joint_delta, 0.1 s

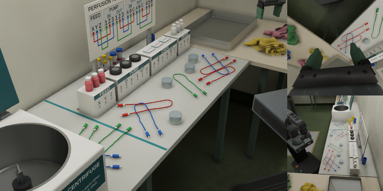R joints 1 0 104 0 76 -1, 432 -3 348, 1 0 -100, 0 100 0, 80. Torso joints 464. Base. Camera -900 1034 903, 81 -26 -53, -32 -95 -2

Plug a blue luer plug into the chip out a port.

R502507572503399497460
